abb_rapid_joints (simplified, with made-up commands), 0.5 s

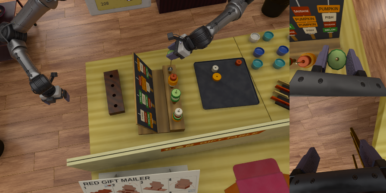R joints 5 61 -24 112 57 -86 31, 376 -413 88, 0 0 -100, 0 100 0, 94. L joints 29 69 -45 134 102 -69 121, 300 211 240, -22 -63 -74, -94 34 0, 41. Torso joints 432. Base. Camera 877 36 1047, -41 1 -91, 15 99 -5
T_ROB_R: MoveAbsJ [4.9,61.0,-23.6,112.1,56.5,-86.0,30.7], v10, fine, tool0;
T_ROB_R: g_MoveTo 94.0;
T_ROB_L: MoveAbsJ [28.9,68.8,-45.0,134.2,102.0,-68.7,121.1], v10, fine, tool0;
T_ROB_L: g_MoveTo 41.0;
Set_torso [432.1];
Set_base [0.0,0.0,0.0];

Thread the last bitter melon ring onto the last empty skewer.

T_ROB_R: MoveAbsJ [4.8,61.1,-23.6,112.2,56.6,-86.0,30.7], v10, fine, tool0;
T_ROB_L: MoveAbsJ [25.1,66.9,-47.6,130.8,97.6,-66.3,117.2], v100, fine, tool0;
T_ROB_L: g_MoveTo 36.1;
Set_base [0.2,0.1,0.0];
